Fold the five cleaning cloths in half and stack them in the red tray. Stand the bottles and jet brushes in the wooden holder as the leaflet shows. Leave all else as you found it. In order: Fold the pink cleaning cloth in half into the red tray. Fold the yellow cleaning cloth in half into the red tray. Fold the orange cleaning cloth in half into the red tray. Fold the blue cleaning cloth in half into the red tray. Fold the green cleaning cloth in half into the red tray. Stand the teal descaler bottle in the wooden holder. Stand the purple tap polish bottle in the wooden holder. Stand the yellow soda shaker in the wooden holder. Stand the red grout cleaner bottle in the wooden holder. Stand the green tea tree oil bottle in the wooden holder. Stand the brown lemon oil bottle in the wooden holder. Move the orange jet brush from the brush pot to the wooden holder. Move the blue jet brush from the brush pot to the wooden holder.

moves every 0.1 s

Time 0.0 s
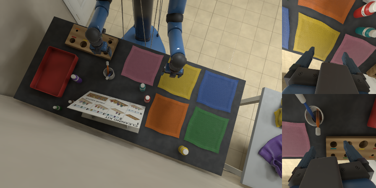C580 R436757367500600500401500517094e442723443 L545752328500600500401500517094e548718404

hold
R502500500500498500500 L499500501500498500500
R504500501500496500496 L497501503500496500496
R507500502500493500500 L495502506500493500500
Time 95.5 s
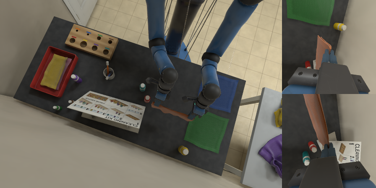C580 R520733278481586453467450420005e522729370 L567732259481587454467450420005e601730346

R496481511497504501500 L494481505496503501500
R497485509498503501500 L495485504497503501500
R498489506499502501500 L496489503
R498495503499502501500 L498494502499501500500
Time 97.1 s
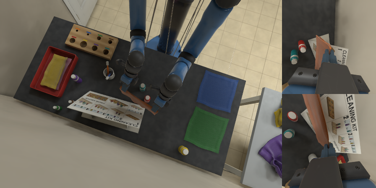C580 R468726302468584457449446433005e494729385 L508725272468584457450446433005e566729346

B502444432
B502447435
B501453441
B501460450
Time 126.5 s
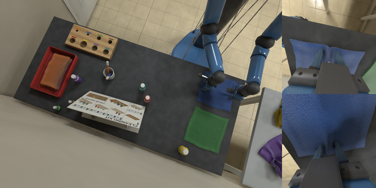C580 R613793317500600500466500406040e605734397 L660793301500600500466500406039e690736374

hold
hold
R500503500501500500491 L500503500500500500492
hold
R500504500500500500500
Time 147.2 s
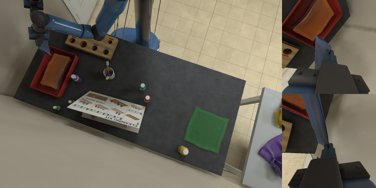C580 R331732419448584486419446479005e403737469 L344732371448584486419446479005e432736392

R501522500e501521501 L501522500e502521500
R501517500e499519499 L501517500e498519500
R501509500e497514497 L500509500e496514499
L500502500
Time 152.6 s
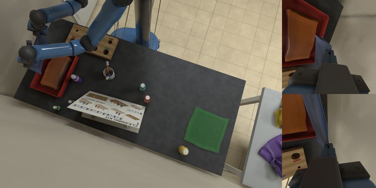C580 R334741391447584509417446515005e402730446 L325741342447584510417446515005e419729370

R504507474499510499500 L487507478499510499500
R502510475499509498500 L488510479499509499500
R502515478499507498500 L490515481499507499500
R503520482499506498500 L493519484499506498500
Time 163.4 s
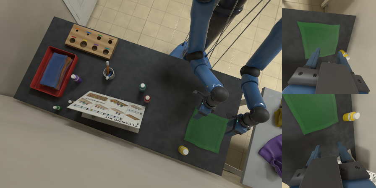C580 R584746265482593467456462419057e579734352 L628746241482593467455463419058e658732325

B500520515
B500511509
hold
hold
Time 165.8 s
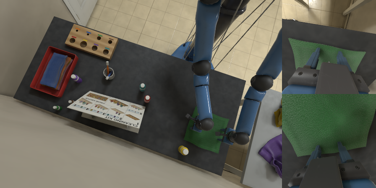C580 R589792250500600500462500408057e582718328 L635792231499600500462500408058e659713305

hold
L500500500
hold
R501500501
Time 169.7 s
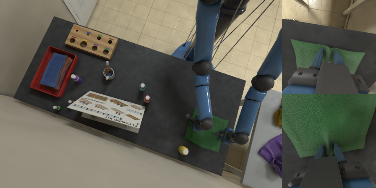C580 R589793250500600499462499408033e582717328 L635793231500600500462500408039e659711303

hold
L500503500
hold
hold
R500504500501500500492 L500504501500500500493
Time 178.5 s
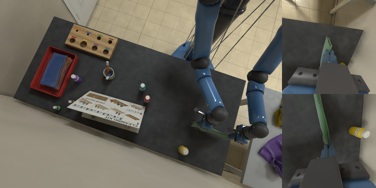C580 R589758250490597477462475411005e584726338 L635758231490597477462475411005e663725316

R501463505486500506500 L501463505487500505500
R501463506486500506500 L501463507487500505500
R499464509488499505500 L499464509487500505500
R497465511490499505500 L497466512489500504500
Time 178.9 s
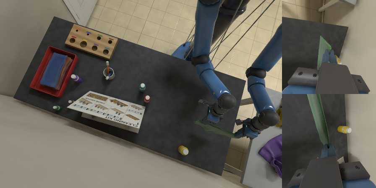C580 R589742253483589458466455418005e586731344 L635741234482589459465455418005e666731322

R495468512492499504500 L495469513492499503500
R493474512494499503500 L494473514494498503500
R493479511495499502500 L494478513495499502500
R494482510496499501500 L495482511496499501500
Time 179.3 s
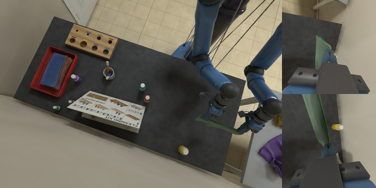C580 R587731258480585451469447421005e586733347 L633731240480585451468447421005e665733326

R495486508 L496486509498499501500
R496490506499500501500 L497490507
R498495503 L498495504
R499499501 L499499501499500500500
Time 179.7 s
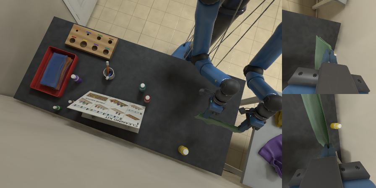C580 R585727261480583449470445422005e586733347 L631726243480584449469445422005e664733326

hold
hold
hold
B500497498
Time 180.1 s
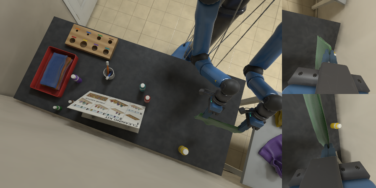C580 R585727261480583449470445422005e586733347 L631726243480583449469445422005e664733327

B500489492
B500479484
B500469477
B500460471
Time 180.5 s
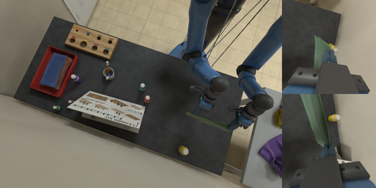C580 R572727264477583450467445424005e575733351 L617727244477583450466445424005e652733327

B500453466
B499447461
B498443458
B498441456
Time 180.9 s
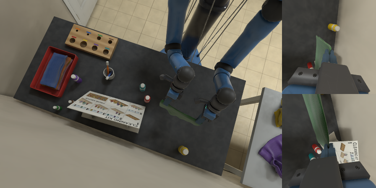C580 R527727281471583453457445429005e547733364 L569727255471584453456445429005e621733331

B498440455
B498440455
B499442456
B499445459
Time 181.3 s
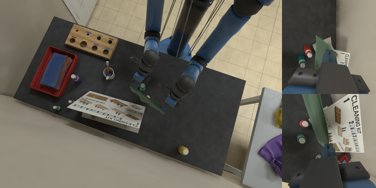C580 R485727304465583458447445436005e516733384 L523726273465583457446445436005e585733341

B499450463
B499456467
B500464473
B500473479
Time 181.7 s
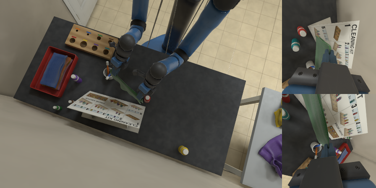C580 R458727324461583461441445441005e495733401 L493726289461583461441445441005e559733351

B500482486
B500492493
B502496496
B506493492
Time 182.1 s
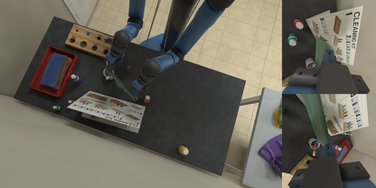C580 R453727328459583462440445442005e490733406 L487726292460583462439445443005e552733354

B511486484
B516479476
B520472468
B523466462
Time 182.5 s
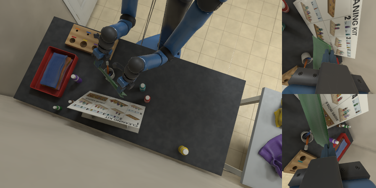C580 R431727337456583466435445447005e478733411 L462726298457583466435445448005e536733355

B526461458
B529459454
L501499501 B530457451
B530455449
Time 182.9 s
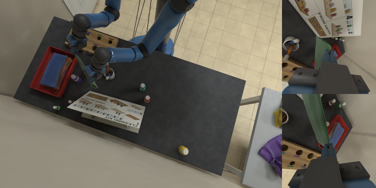C580 R395727358452583473428445457005e453733424 L420726315452583472428445458005e502733360

B531454448
B531455449
B530457451
B528460454
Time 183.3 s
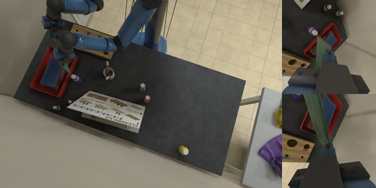C580 R360727387449583480422445469005e428733443 L378727341449583480422445470005e467733372

B525464458
B522468463
B519473469
B515480476
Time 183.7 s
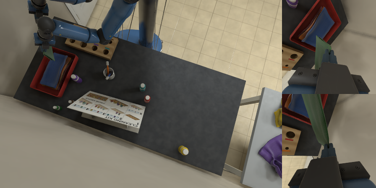C580 R339727410447583486420445478005e411733459 L352726362447583486419445479005e442733384

B510487484
B505493491
hold
hold
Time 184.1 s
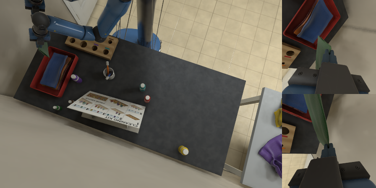C580 R336727414446583487419445480005e407733464 L348726366446583487419445481005e435733388

hold
hold
hold
hold
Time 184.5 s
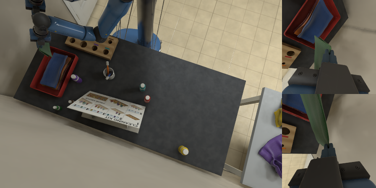C580 R336727414446583487419445480005e408733463 L348726366446583487419445480005e436733388

hold
hold
hold
R501501500 L501501500
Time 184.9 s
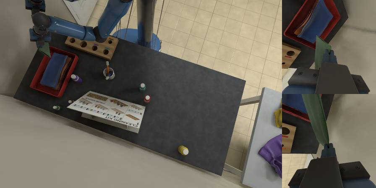C580 R336727414446583487419445480005e407733464 L348726366446583487419445480005e435733388

R500508500e500508500 L500508500e500508500
R499517500e500517500 L499516500e500517500
R499521500e500521500 L500521500e500521500
R500521500e500521501 L500521500e501521500
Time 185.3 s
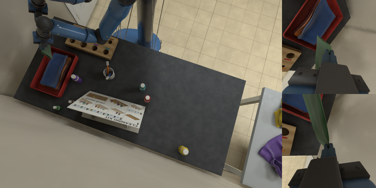C580 R336735414446583487419445480005e408739464 L348734366446583487419445480005e436739388

R501518500e499519499 L500518500e499519500
R501510501e499513499 L500510500e498513499
hold
hold
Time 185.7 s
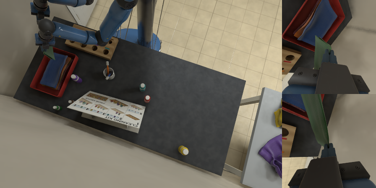C580 R336738414446583487419445480005e407745464 L348738366446583487419445480005e435745388

hold
hold
hold
hold
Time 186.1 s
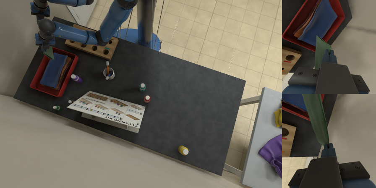C580 R336738414446583487419445480005e408745464 L348738366446583487419445480005e435745388

hold
hold
hold
hold
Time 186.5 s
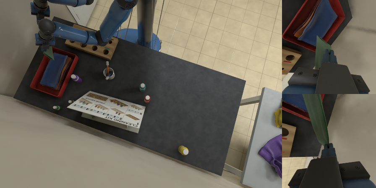C580 R336739414446583487419445480005e408745464 L348738366446583487419445480005e435745388

hold
hold
hold
hold
hold
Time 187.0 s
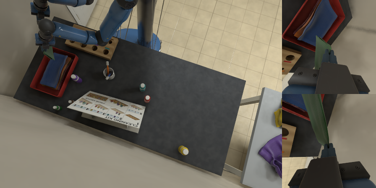C580 R336739414446583487419445480005e408745464 L348738366446583487419445480005e435745388

hold
hold
hold
hold
hold
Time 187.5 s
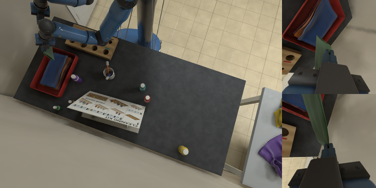C580 R336739414446583487419445480005e408745464 L348738366446583487419445480005e435745388

hold
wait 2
R500499497500502500500 L498500497500502500500
R500499494500504500500 L495500493500504500500
R500500490500505500500 L492500488500505500500
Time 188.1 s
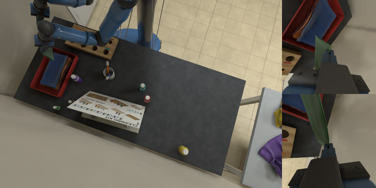C580 R336738413446583489418445483005e407744462 L346738364446583489418445484005e435744386

R500500487500506500500 L489500485500506500500
R500499484500508500500 L486499482500508500500
R501500482500510500500 L485500479499510500500
R501500480499510500500 L483500478499510500500
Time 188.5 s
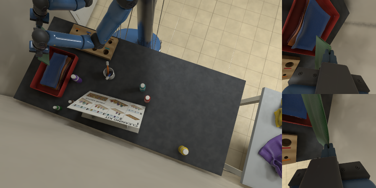C580 R336739405445583497417445493005e407741456 L340738356445584496417445494005e431740381

R501501480499510500500 L483500479500510500500
R501501479500510500500 L483500479500510500500
R501501478500511500500 L483501478500511500500
R501501478500511499500 L483501478500511500500
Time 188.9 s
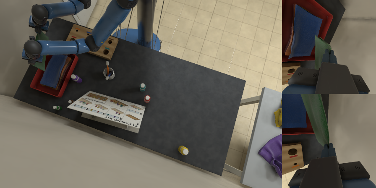C580 R336739395445584506417445507005e406735448 L332739346446584505416446508005e425733373

R501502477500510499500 L484502478500510500500
R501503476499510500500 L484503478499510500500
R501505476499510500500 L485505479499510499500
R502508476499510499500 L486508479499510499500
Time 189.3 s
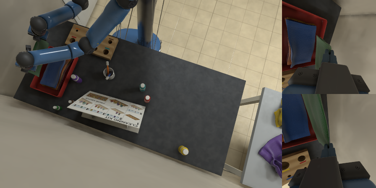C580 R336741385448584514418446520005e405727440 L324741336448585513418447521005e420724365

R502511476499509499500 L487511480499509500500
R502516480499507499500 L490516483500507500500
R501521485499505500500 L493521487500505500500
R504524491 L499524493
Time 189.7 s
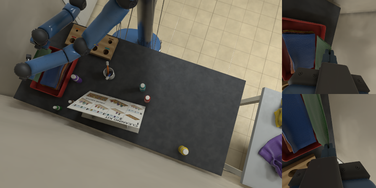C580 R337750376450584518421446529005e404719433 L320749330450585519420447529005e416715360

R508525496 L507525496
R514524497500500500500 L514524496
R518520495500500501500 L518521494500500501500
R520519493 L520520493500500502500
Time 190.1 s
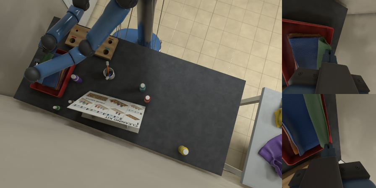C580 R342759374449584518421446529005e408722434 L325759328450584518421446529005e421722360

R521519493501500502500 L521519493500500502500
R521518493 L521518493501500502500
R521519494500500502500 L520518494
R521518494500500502500 L520518494500500502500
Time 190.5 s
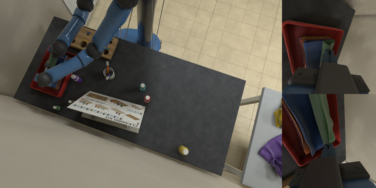C580 R352768371447582519423443528005e413725433 L335768324447583519422444528005e429730360

R521517494501500502500 L521518494500500503500
R521516493501501502500 L521517493501500503500
R520516493501501502500 L520516493
R518514494500500502500 L518514493501500502500
